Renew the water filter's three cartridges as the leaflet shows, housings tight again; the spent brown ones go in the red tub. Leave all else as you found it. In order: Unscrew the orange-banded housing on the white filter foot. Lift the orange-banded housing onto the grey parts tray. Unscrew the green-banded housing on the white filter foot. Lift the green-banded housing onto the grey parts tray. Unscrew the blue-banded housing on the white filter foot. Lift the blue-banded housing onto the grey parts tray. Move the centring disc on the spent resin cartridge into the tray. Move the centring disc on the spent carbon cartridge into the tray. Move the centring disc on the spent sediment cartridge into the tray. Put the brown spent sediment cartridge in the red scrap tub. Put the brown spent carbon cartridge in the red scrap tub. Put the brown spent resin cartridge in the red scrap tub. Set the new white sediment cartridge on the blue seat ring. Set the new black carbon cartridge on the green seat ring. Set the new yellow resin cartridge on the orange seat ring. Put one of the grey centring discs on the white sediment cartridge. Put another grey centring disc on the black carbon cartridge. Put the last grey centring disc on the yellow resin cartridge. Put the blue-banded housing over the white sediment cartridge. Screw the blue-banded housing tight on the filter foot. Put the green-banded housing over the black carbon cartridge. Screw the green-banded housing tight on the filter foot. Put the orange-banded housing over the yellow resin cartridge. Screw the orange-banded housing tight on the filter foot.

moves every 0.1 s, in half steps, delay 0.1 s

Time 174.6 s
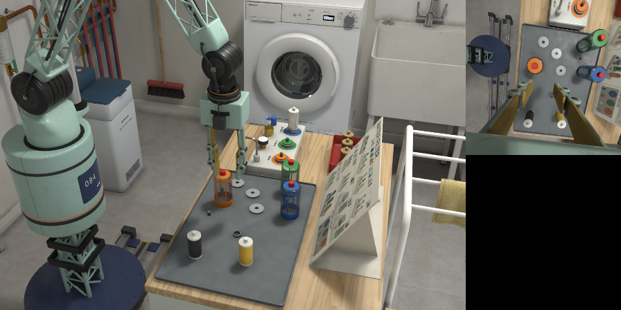C534 R491715550501600502596499471058e425537579

R446520400
R446522400
R446524400
R446524405
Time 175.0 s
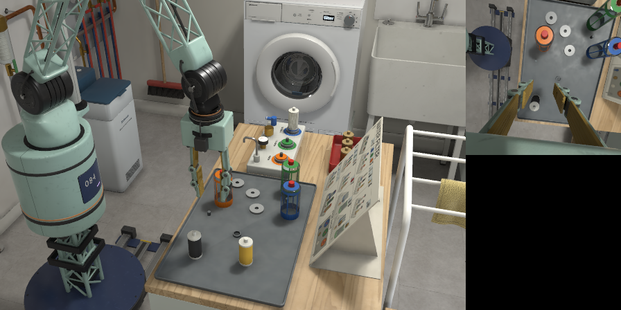C534 R480720530501600502596500471058e421539567

R450526410
R459530423
R470534441
R483528466
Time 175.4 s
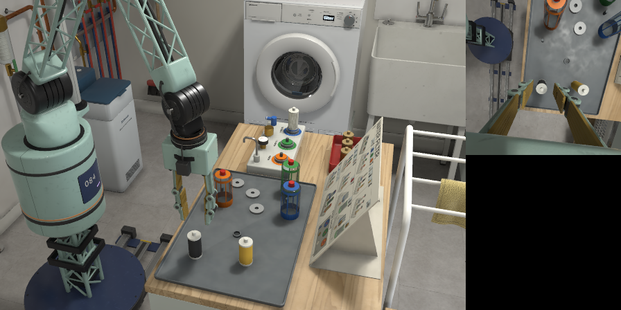C534 R471725513501600502596500471058e418542554

R492522484
R499512496
hold
R500500500
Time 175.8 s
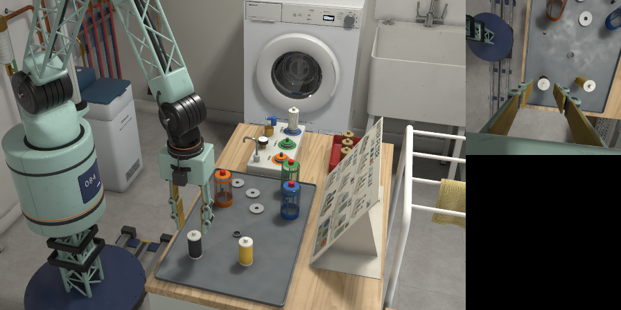C534 R469729509500600501596500471058e420545550

hold
hold
hold
R503508501
R503520501
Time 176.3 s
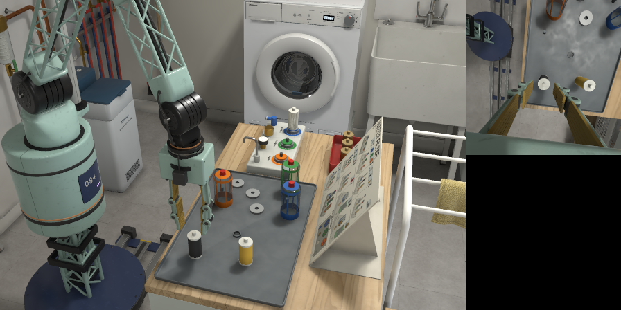C534 R469729509500600500596500471058e420545550

R503536501
R500546500
R500546500
R500538500
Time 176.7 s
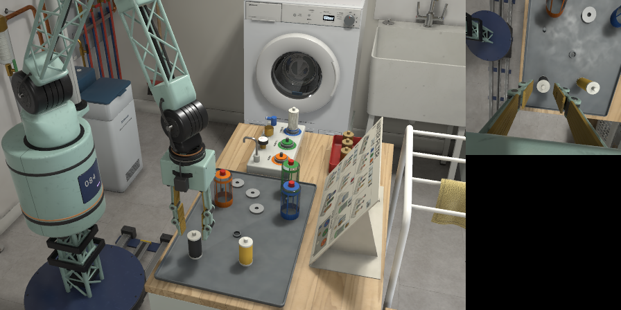C534 R469735510500600500596500471058e424549547

R500524500
R500516500
hold
hold
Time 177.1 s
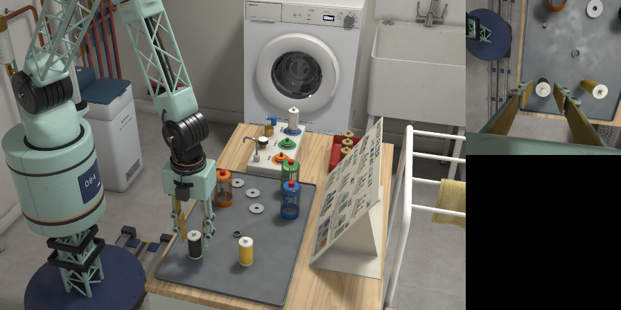C534 R469741510500600501596500471058e427552545

hold
R500500500500500500470
hold
hold
hold
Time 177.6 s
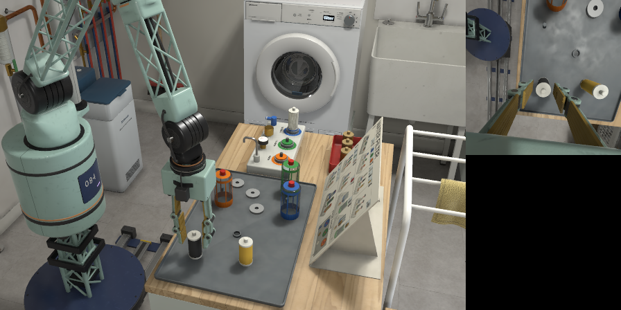C534 R469742510500600500596500471058e427552544

hold
hold
hold
hold
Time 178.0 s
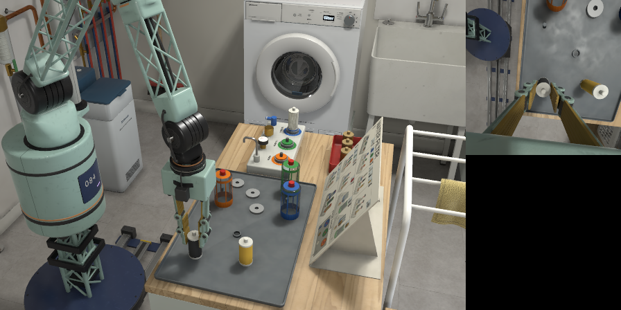C534 R469742510500600500596500471036e427552544

R500486500498500501490
R501468502
R507444514
R517432530
R533432556
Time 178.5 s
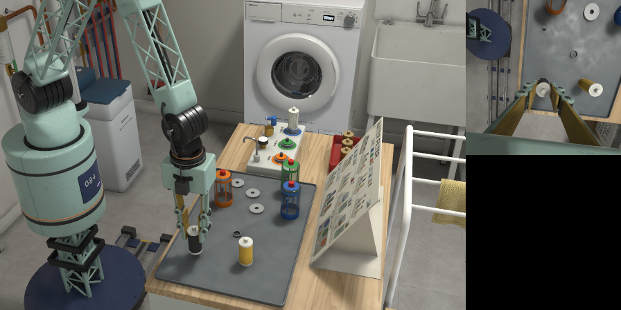C534 R470736511500600499596499471036e424548548

R547440576
R554450589
R556454592
R556456594
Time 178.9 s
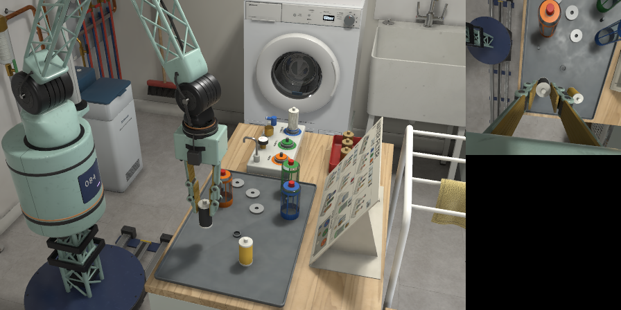C534 R478723525500600498596500471036e422541563

R559456596
R557456596
R556456594
R557458592
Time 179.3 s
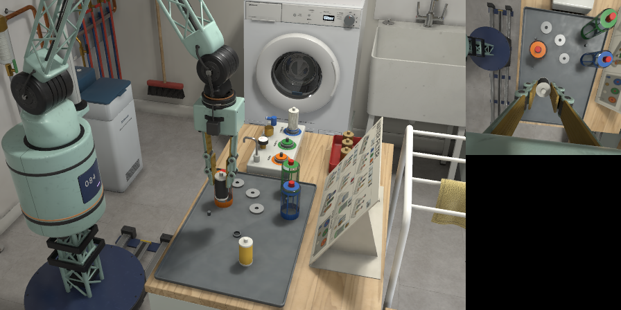C534 R489713544499600497596500471036e423537577

R556464592
R558484594
R559502597
R562512599
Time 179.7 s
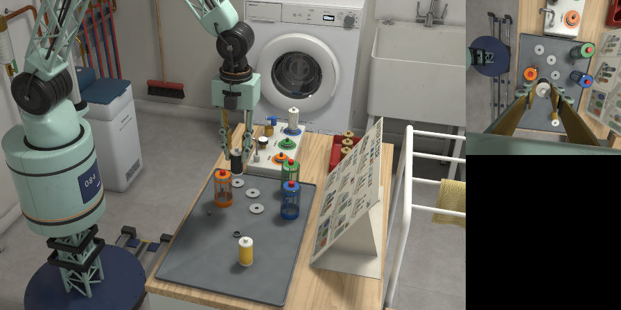C534 R501706563499600498596500471036e424535589

R561514601
R562514603
R562516603
R563516600
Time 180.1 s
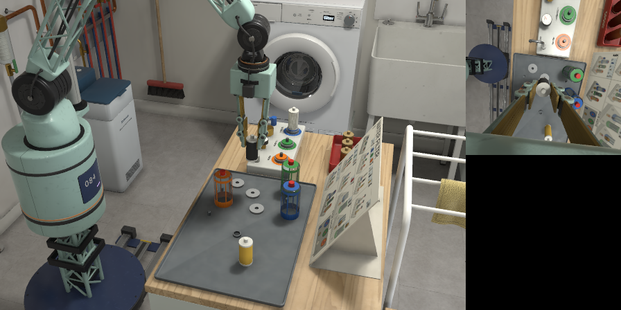C534 R513709584499600498596501471036e433539599

R563516600
R563516602
R562516603
R562518603
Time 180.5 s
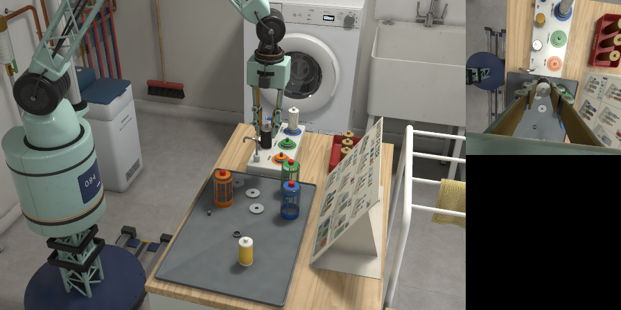C534 R525711604499600498596501471036e442544609

R561520601
R560524599
R558526594505500496500
R548534578
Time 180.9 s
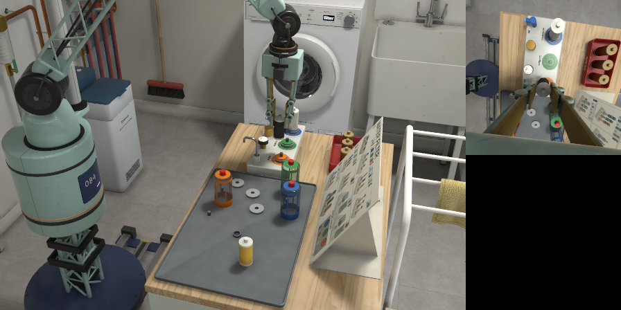C534 R537715625498600498596501471036e451552620

R536540557
R521536533
R509528514
hold
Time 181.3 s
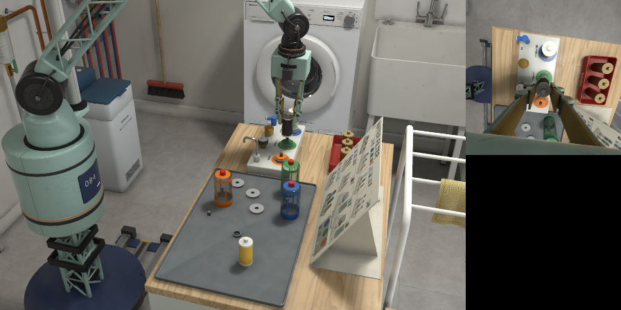C534 R545722638499600499596501471036e458559627

R499506498
hold
hold
hold
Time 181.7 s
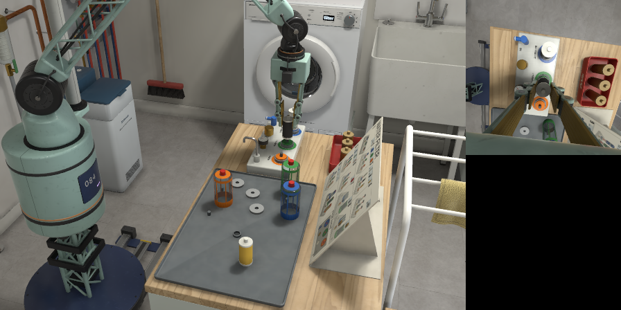C534 R545724638500600500596500471036e458559627

R500502500
R500504500
R500508500
R500510500
R500510500
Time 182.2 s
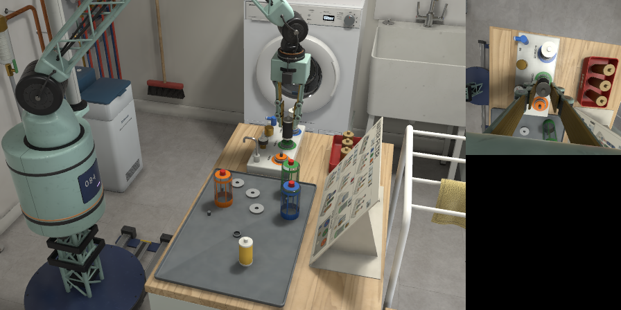C534 R545725638500600500596500471036e459559627

R500510500
R500510500
R500512500
R500510500
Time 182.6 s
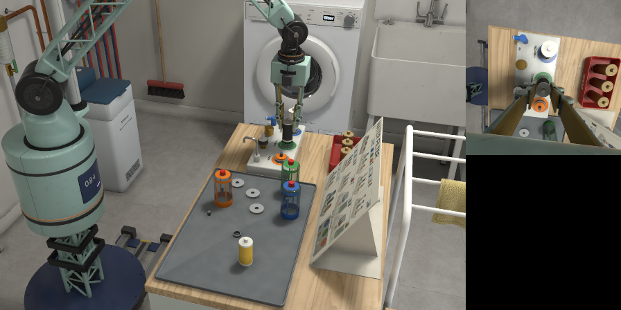C534 R545727638500600500596500471036e460561627

R500510500
hold
hold
hold
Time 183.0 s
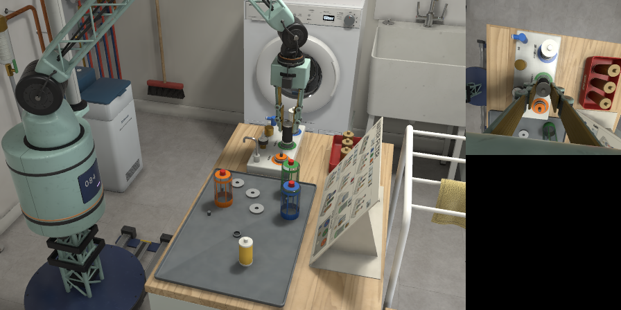C534 R545729638500600500596500471036e461561627

R500500500500500500522
hold
hold
hold
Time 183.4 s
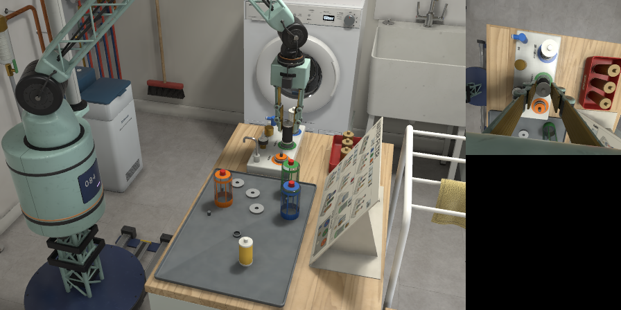C534 R545729638500600500596500471046e461561627

hold
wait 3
R500492500
R500480500
R500456500
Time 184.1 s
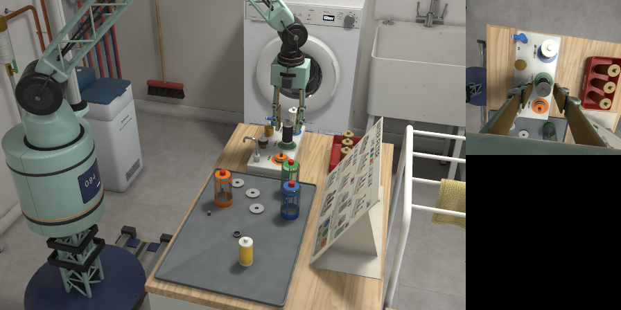C534 R545728638500600500596500471058e461561627

R500432500
R496424489
R490434467
R482462439
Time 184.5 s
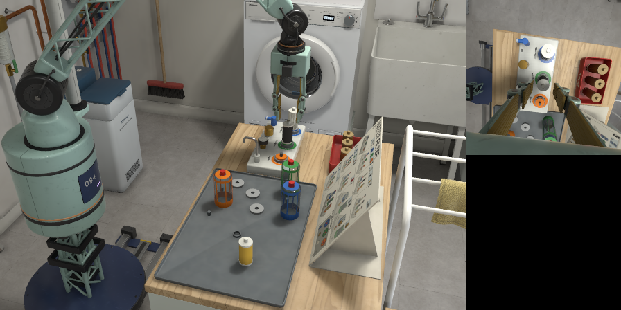C534 R545716638501600500596499471058e455555626

R474486412
R467500395
R465506389
R466506391
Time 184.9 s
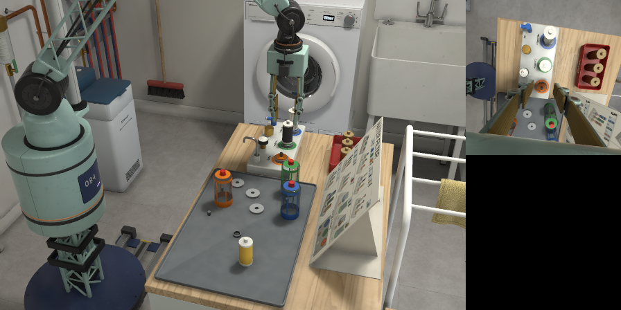C534 R540711621501600500596500471058e449550617

R465508389
R467508388
R465508389
R466510391
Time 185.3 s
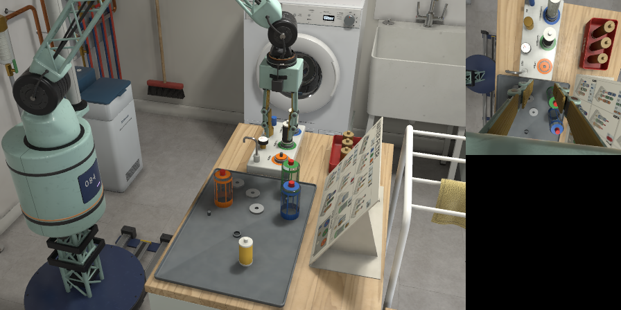C534 R533713598501600501596500471058e446548604

R466510391
R468510390
R466512391
R466512391
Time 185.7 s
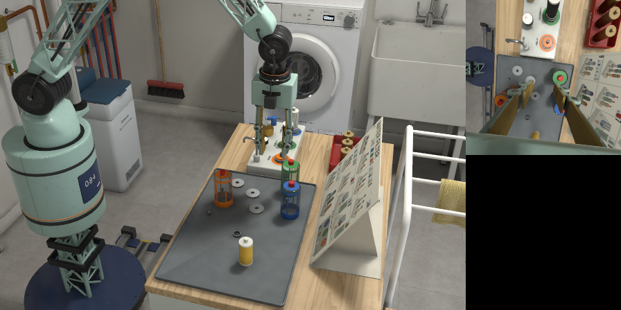C534 R527715576501600502596500471058e444547592

R466514391
R466514391
R466514391
R468514390
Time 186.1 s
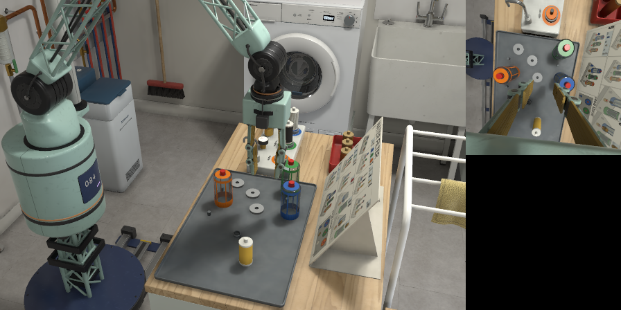C534 R520717553500600502596500471058e442548579

R467514388
R466516391
R466514391
R469516392
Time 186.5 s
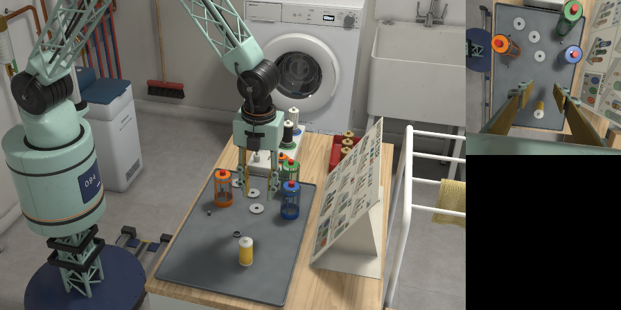C534 R513720530500600502596500471058e439551566

R469516394
R472522406
R476528424
R485528448
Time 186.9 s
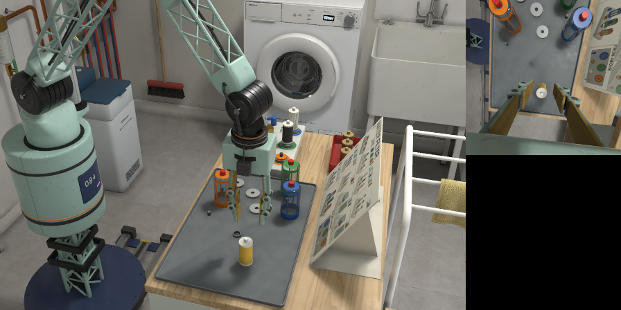C534 R507724509500600502596500471058e437555553

R492524473
R498516490
R499508498
hold
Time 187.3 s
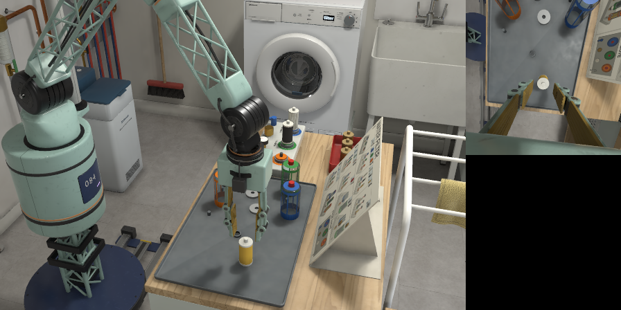C534 R505729502500600501596500471058e438558548

hold
R501508504
R500520506
R500536506
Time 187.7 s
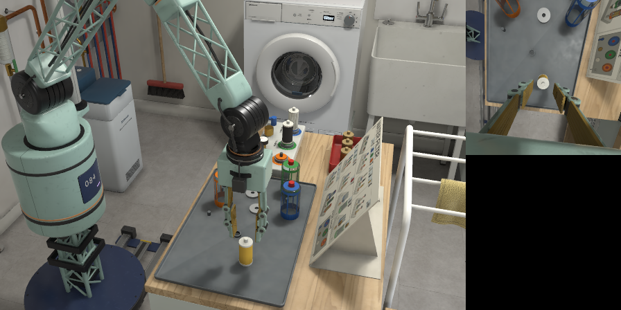C534 R505729502500600500596500471058e438559548

R499546503
R500546500
R500538500
R500524500
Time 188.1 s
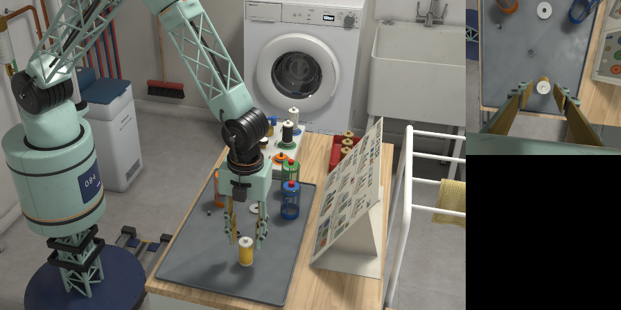C534 R505738502500600500596500471058e442563546

R500516500
R500508500
hold
R500500500498500501470
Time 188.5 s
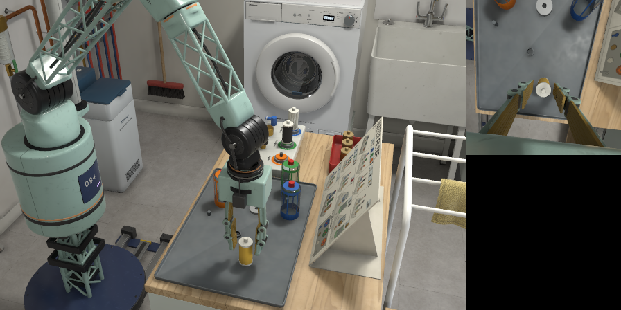C534 R505742502500600500596500471058e444565544

hold
hold
hold
hold
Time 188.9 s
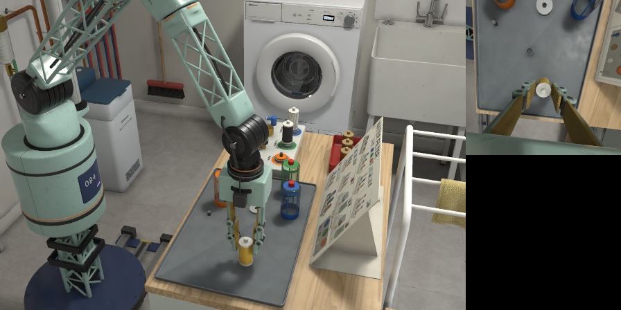C534 R505742503500600500596500471037e444565545

hold
hold
hold
R500486500
R501470502
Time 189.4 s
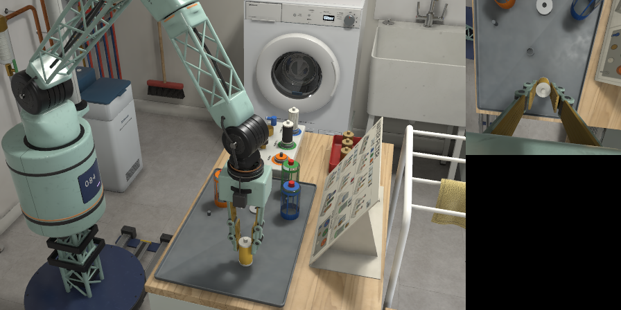C534 R505742503500600500596500471036e444565545

R504450511
R509440529502500499500
R517440558
R526448582
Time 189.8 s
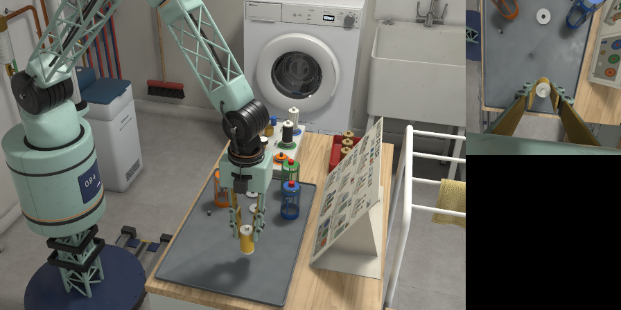C534 R506731506501600500596499471036e440560549

R532460597
R532466603
R532468603
R532470603
